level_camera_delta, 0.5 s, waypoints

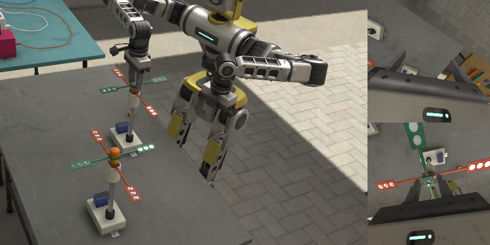R -46 873 1385, 0 100 0, -53 0 84, 42. L 226 858 1193, 0 100 0, 73 0 -68, 110. Base. Camera 1177, 9 59 80, 99 -15 0

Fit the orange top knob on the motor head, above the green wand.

R500470505 L500501500 B500500500
